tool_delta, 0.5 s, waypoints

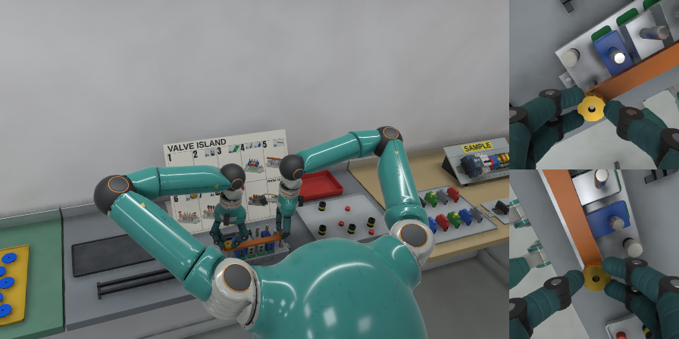R 147 887 962, 0 100 0, -5 0 100, 16, tips 0 -17 145, 12 15 146, -12 16 146. L -15 887 901, 0 100 -1, 97 0 -23, 16, tips 0 17 145, 12 -17 146, -12 -16 147. Base. Camera 982, 4 57 82, 100 -7 0

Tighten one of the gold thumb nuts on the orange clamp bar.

R502500501501500573485t500515494i500489496m500488495 L499499500500500634485t500485494i500512496m500512496 B500500500
